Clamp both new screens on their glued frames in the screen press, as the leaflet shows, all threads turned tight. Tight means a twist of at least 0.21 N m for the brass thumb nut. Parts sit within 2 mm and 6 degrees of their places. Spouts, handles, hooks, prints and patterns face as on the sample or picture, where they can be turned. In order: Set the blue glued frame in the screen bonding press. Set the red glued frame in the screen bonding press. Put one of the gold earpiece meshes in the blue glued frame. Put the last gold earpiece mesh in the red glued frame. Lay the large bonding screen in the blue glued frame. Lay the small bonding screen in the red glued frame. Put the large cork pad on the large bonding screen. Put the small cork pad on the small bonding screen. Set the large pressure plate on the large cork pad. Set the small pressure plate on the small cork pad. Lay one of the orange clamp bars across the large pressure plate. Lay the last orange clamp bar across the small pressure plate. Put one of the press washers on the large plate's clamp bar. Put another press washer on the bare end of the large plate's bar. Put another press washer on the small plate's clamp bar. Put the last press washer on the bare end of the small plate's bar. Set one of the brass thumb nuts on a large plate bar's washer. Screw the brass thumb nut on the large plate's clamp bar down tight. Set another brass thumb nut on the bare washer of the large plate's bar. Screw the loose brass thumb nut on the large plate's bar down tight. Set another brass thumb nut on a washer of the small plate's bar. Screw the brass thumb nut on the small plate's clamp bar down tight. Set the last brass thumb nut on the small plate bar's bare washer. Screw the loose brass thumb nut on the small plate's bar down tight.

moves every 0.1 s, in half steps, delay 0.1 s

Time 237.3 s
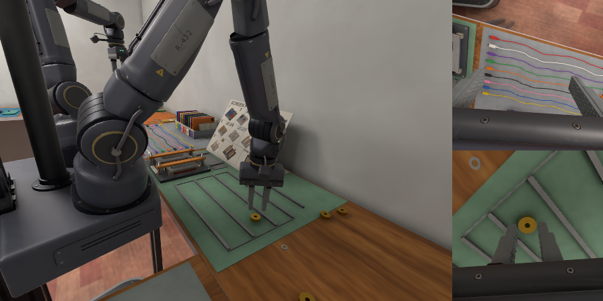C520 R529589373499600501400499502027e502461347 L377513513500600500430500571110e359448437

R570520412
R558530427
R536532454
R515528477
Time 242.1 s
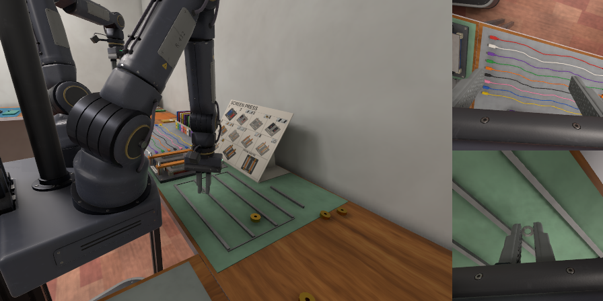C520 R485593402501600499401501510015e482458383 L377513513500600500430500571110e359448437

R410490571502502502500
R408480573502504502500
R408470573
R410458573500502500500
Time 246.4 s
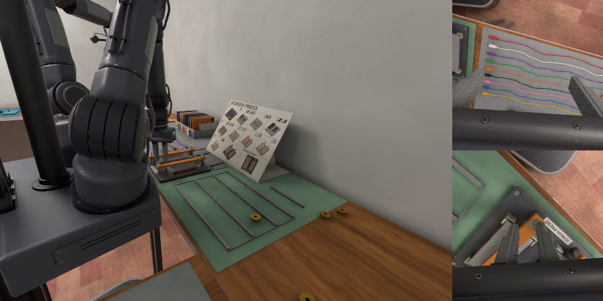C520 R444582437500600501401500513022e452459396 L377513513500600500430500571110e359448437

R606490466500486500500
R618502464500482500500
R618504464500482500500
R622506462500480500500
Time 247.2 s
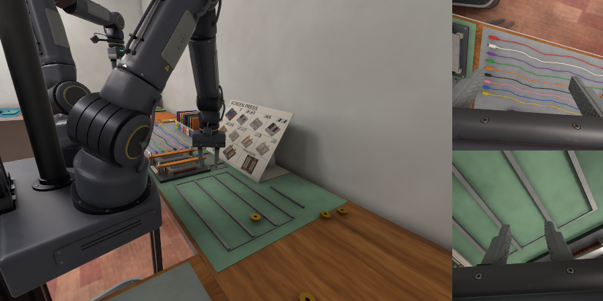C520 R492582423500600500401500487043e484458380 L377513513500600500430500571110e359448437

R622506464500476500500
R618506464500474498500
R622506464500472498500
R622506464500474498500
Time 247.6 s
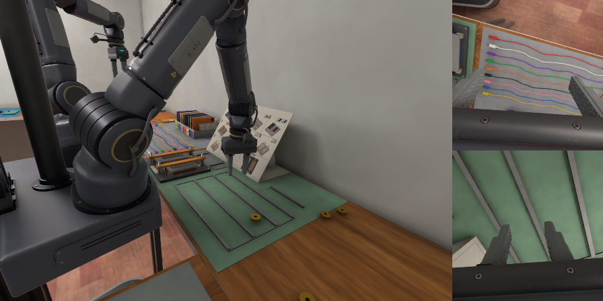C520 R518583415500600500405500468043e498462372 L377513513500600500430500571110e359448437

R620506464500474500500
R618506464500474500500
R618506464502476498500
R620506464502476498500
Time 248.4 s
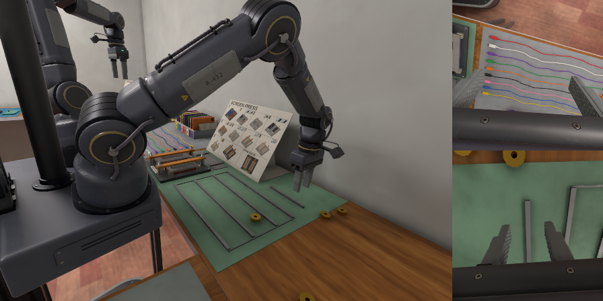C520 R569586400499600500422499437043e519481359 L377513513500600500430500571110e359448437

R616508466500484498500
R605516469502488498500
R587526475502490498500
R551530485500494498500
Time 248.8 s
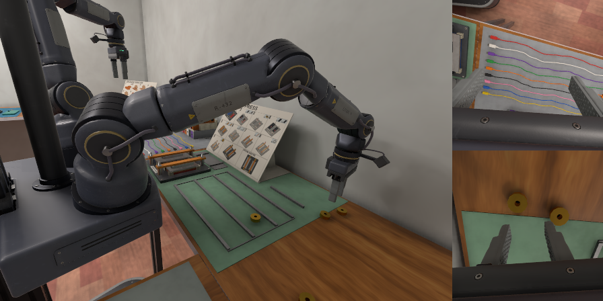C520 R593590393499600500429500429043e528498358 L377513513500600500430500571110e359448437

R524528495
R506516498
hold
hold
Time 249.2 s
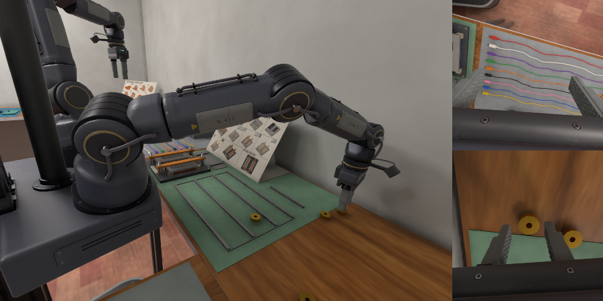C520 R598595391500600500431500428043e531509360 L377513513500600500430500571110e359448437

hold
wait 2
R498496502
hold
hold
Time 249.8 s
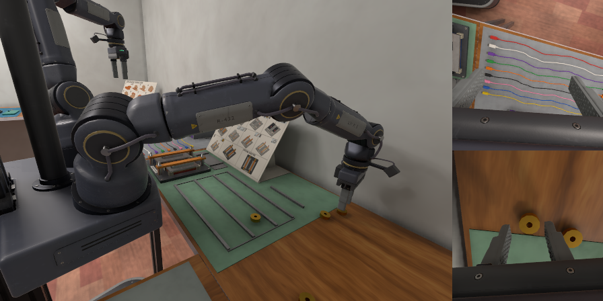C520 R598594392500600500431500428043e531508360 L377513513500600500430500571110e359448437

hold
R496506498
R494514498
R496522496
R498526496
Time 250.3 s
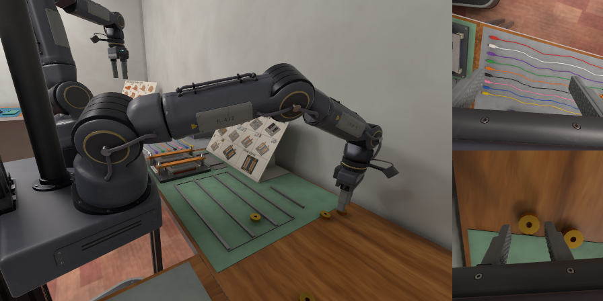C520 R597596392500600500431500428043e531509360 L377513513500600500430500571110e359448437

R498522498
R496516500
hold
R498500498
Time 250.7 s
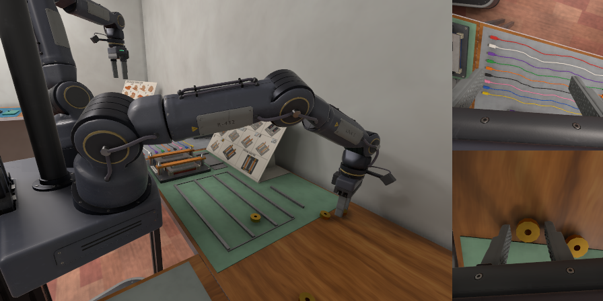C520 R597601391500600500431500428043e532511361 L377513513500600500430500571110e359448437

hold
R500498498500500500480
hold
hold
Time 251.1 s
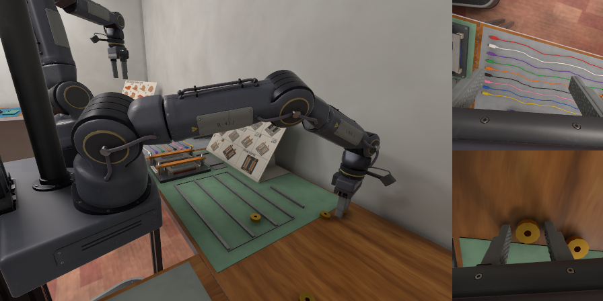C520 R597601391500600500431500428043e532512360 L377513513500600500430500571110e359448437

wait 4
R498498500500500500490
hold
hold
hold
R494486500
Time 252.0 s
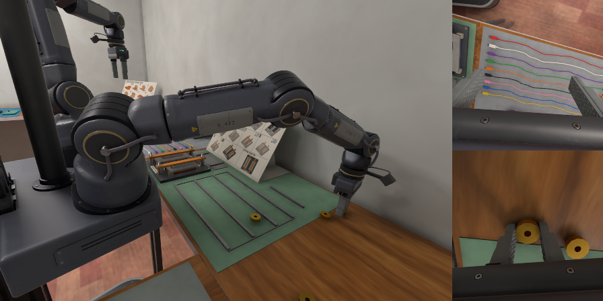C520 R597601391500600500431500428029e532512361 L377513513500600500430500571110e359448437

R486474505500496500500
R463462518500492500500
R438462533500486500500
R414468544500476500500
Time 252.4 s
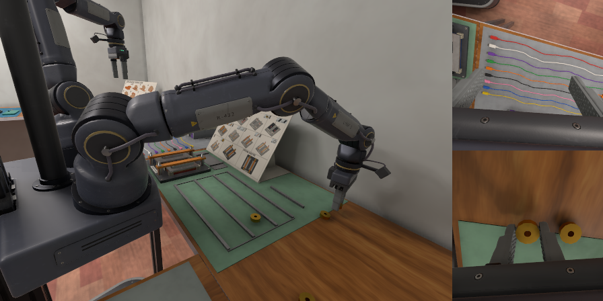C520 R592596394500600500434500425029e530506360 L377513513500600500430500571110e359448437

R399478553500468500500
R393484558500464500500
R389486562500460502500
R393486562500458502500
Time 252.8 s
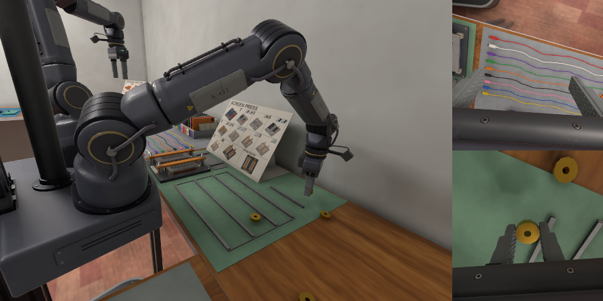C520 R571592406501600500453500412029e524490361 L377513513500600500430500571110e359448437

R393484564500454502500
R395484563500452500500
R395486563500450500500
R393486568500448500500
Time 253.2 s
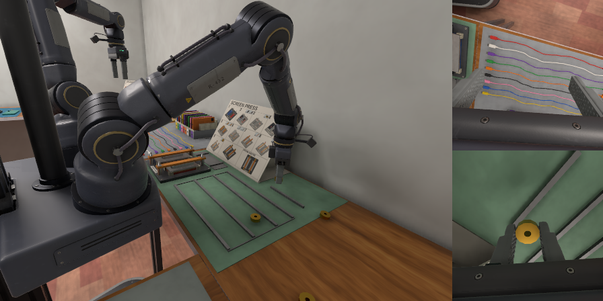C520 R549589420500600500486500401029e518482366 L377513513500600500430500571110e359448437

R395486567500448502500
R399486569500446502500
R401486569502446500500
R400486571502446500500
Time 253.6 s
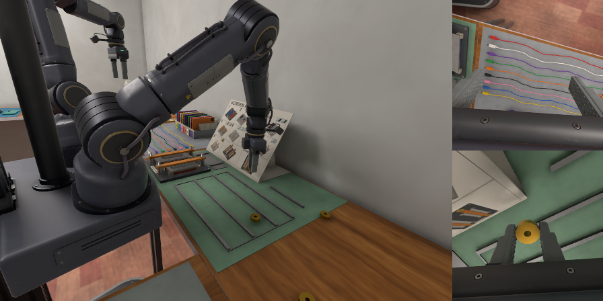C520 R527586435500600500525500403029e513479374 L377513513500600500430500571110e359448437

R400486571500446500500
R404486571500448500500
R404486573500450500500
R404486575502450502500
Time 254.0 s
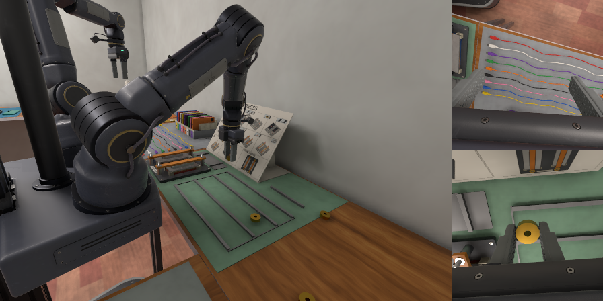C520 R506583451500600500561499421029e508480385 L377513513500600500430500571110e359448437

R406486575502452502500
R408486575502456500500
R408486577500458500500
R408486579500462500500
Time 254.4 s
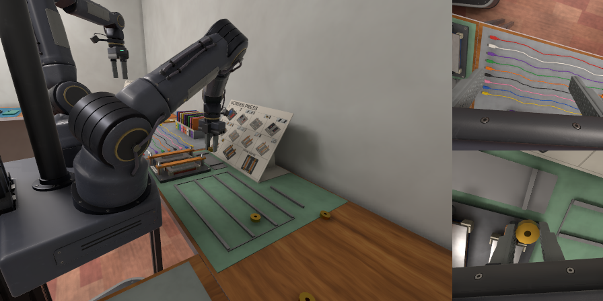C520 R486581468500600500584500446029e500484398 L377513513500600500430500571110e359448437

R408486579502466500500
R420490570502472500500
R431496560502478500500
R456506538500486500500
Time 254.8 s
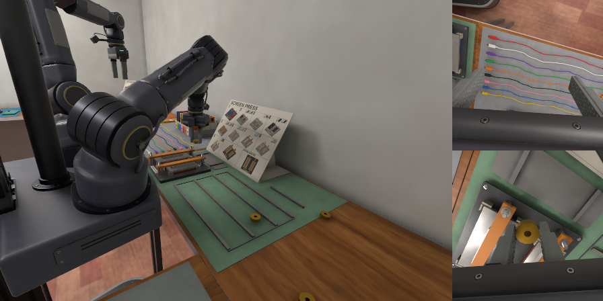C520 R468579485500600500594500467029e488492412 L377513513500600500430500571110e359448437

R475510521500492500500
R490508507
hold
hold
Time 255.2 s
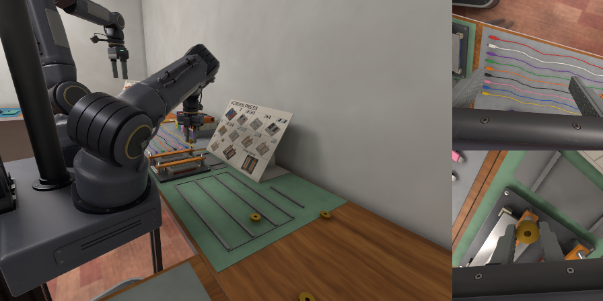C520 R463581489500600500596500472029e482497418 L377513513500600500430500571110e359448437

hold
hold
hold
R502498496
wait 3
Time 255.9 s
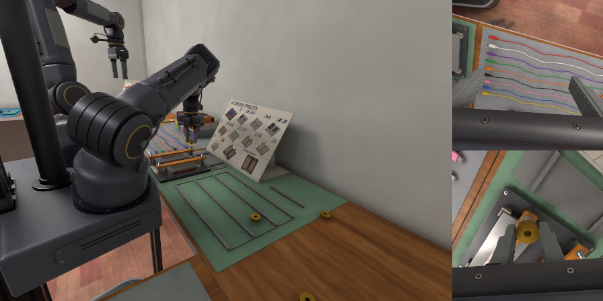C520 R463581489500600500596500472029e483496417 L377513513500600500430500571110e359448437

R500508496
R498518494
R498520494
R500516496
R502514498
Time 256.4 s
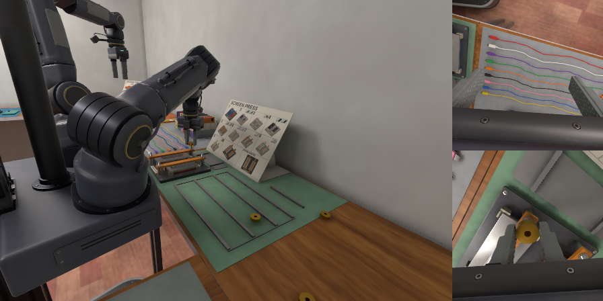C520 R463584489500600500596500472029e483498418 L377513513500600500430500571110e359448437

R502512498
R500508498
hold
hold
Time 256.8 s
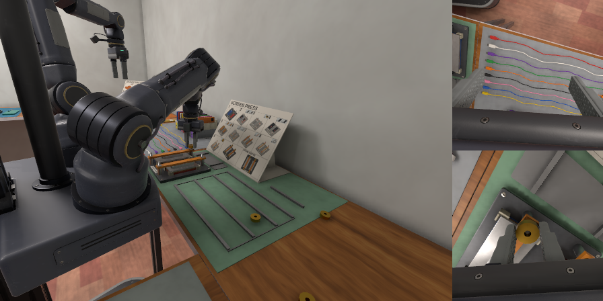C520 R463587489500600500596500472029e483499418 L377513513500600500430500571110e359448437

R500500498500524500500
R500500498500550500500
R500500498500580500500
R500500498500602500500
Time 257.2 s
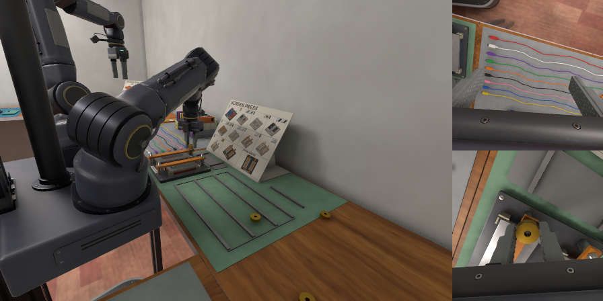C520 R463587489500600500590500456029e482498418 L377513513500600500430500571110e359448437

R500500498500612500500
R500500498500616500500
R500500498500614500500
R500500498500614500500
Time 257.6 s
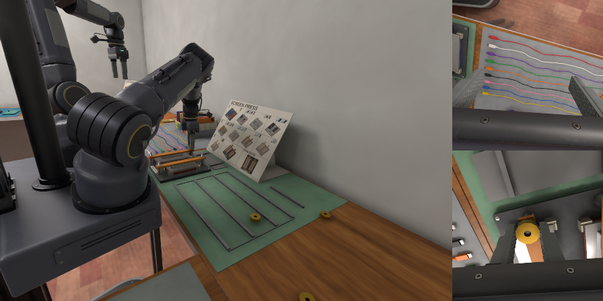C520 R463587489500600500532500405029e478495419 L377513513500600500430500571110e359448437

R500500498500616500500
R502500498500614500500
R502500498500616500500
R502500498500614500500
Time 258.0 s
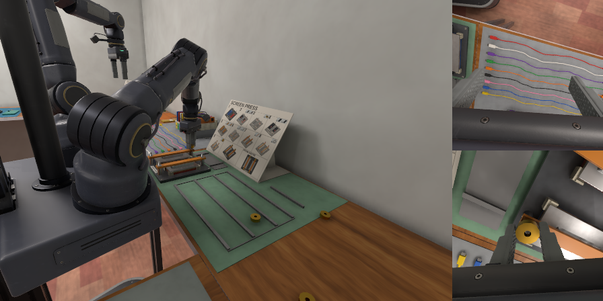C520 R463587489500600500450500413029e473493419 L377513513500600500430500571110e359448437

R502500498500614500500
R502500498500614500500
R502500498500616500500
R502500498498614500500
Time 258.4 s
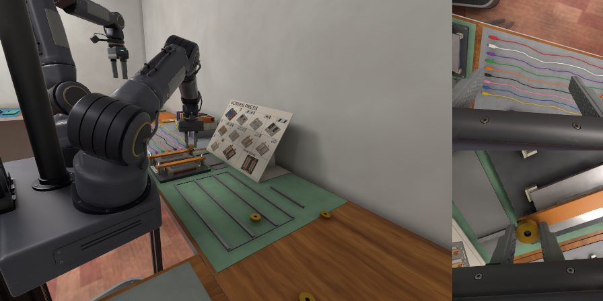C520 R463587489500600500402500480029e467490420 L377513513500600500430500571110e359448437

R502500498498614500500
R502500498500616500500
R502500498500616500500
R502500498500614500500
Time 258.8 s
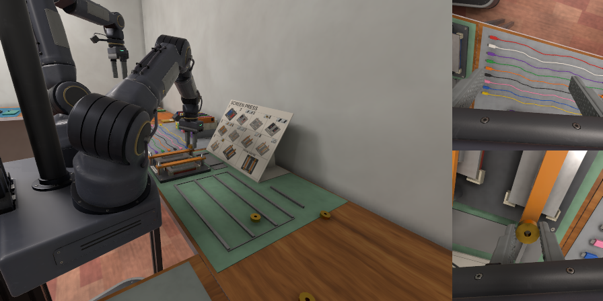C520 R463587489500600500420500560029e461490420 L377513513500600500430500571110e359448437

R502500496500616498500
R502500496500616498500
R502500496500614500500
R502500496500616500500
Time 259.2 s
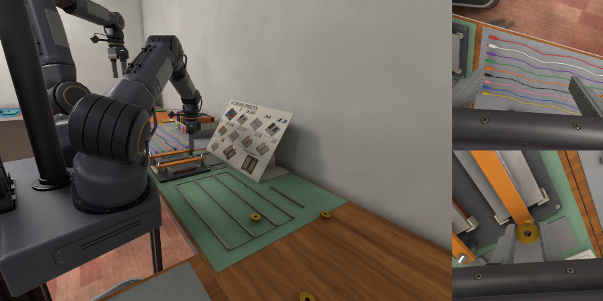C520 R463587489500600500491500600029e455489421 L377513513500600500430500571110e359448437

R502500496500616498500
R502500496500610498500
R500500498500594500500
R500500498500566500510
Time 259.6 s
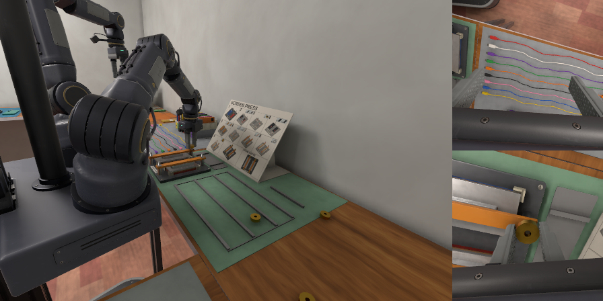C520 R463587489500600500569500573029e449490421 L377513513500600500430500571110e359448437

R502500498500536500509
hold
hold
R498498496500494500500
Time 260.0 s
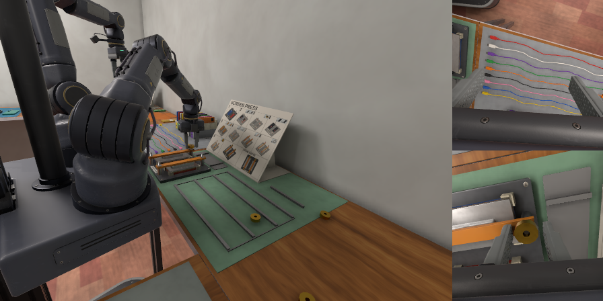C520 R463587489500600500588500548038e447491422 L377513513500600500430500571110e359448437

R498498496500474500500
R500498498500450500500
R500498498500420500500
R500498498500394500500
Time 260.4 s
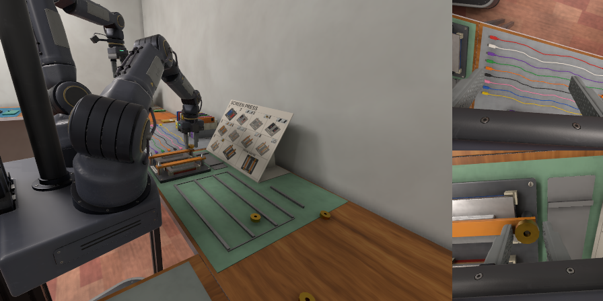C520 R463587489500600500578500563038e448490422 L377513513500600500430500571110e359448437

R500498498500384500500
R500498498500382500500
R500498496500378500500
R498498498502380500500
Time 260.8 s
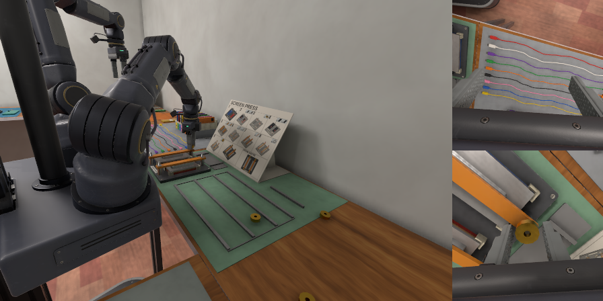C520 R463587489500600500507500600038e454490421 L377513513500600500430500571110e359448437

R500498498502382500500
R500498498500380500500
R500498496500382500500
R500498498500380500500
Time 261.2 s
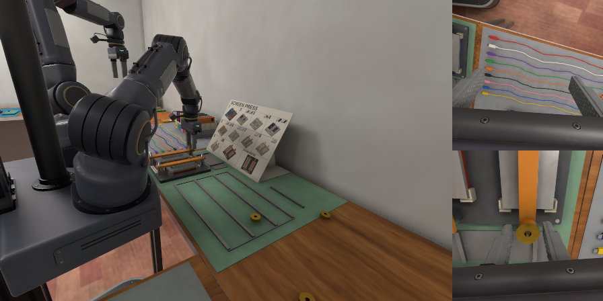C520 R463587489500600500428500569038e461489420 L377513513500600500430500571110e359448437

R500498498500382500500
R500500498500380500500
R500500496500382500500
R500498496500382500500
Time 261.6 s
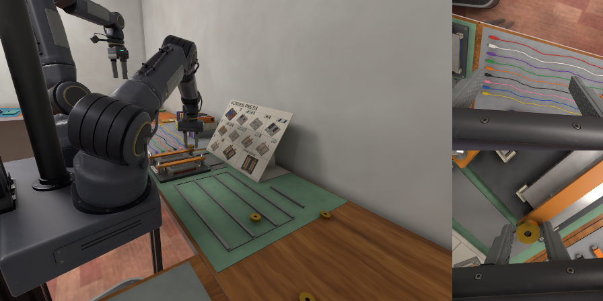C520 R463587489500600500401500488038e467491420 L377513513500600500430500571110e359448437

R500498496500380500500
R500498498500378500500
R500498498500382500500
R500500498500382500500
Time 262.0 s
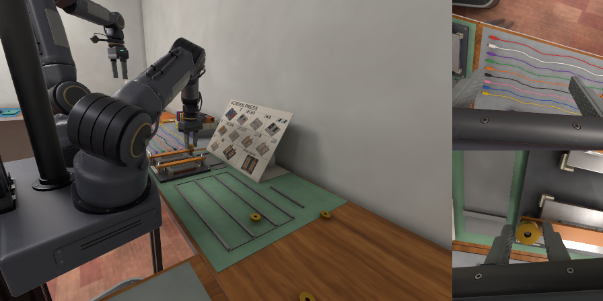C520 R463587489500600500445500416038e473493419 L377513513500600500430500571110e359448437

R500500496502380500500
R500498496502382500500
R500496498500380500500
R500498498500386500500
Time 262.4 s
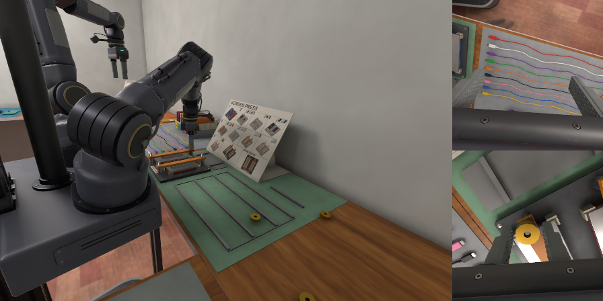C520 R463587489500600500530500404038e478495419 L377513513500600500430500571110e359448437

R500500498500406500500
R500500496500432500485
R500498498500462500500
hold
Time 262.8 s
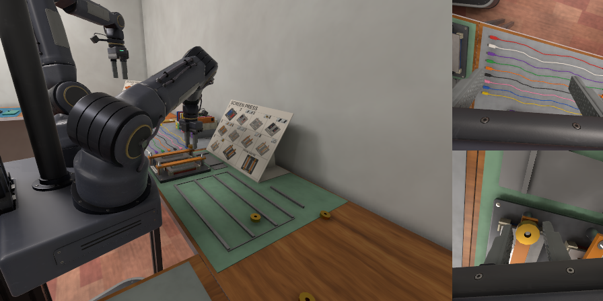C520 R463587489500600500584500445038e481498419 L377513513500600500430500571110e359448437

hold
hold
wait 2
R500498496502500500490
hold
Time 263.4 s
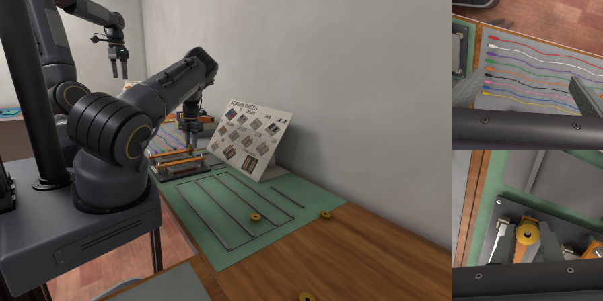C520 R463587489500600500587500450029e481498419 L377513513500600500430500571110e359448437

hold
hold
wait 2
R500498496500524502500
R500498496500552502500
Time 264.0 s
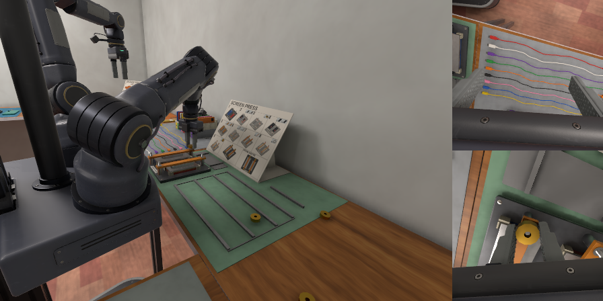C520 R463587489500600500586500449029e481498418 L377513513500600500430500571110e358448437

R500498496500582500500
R500498496498606500500
R500498496498616500500
R502498498500620500500
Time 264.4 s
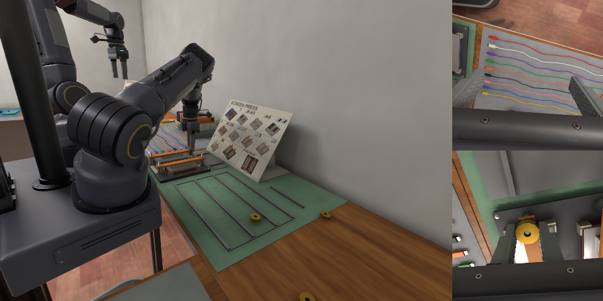C520 R463587489500600500538500407028e479496419 L377513513500600500430500571110e358448437

R502498498500620500504
R502498498500620500500
R502498498500620500500
R502498496500620500500
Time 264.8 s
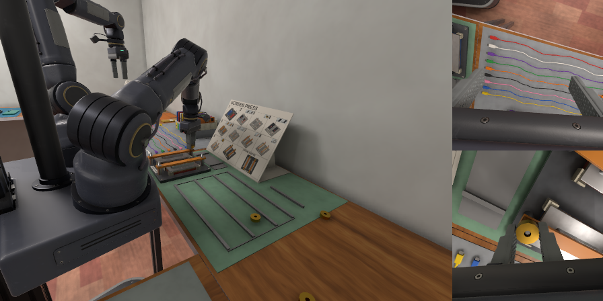C520 R463587489500600500453500412027e474493419 L377513513500600500430500571110e358448437

R502498496500620500500
R502498496498618500500
R502498496498620500500
R502498496498620500500
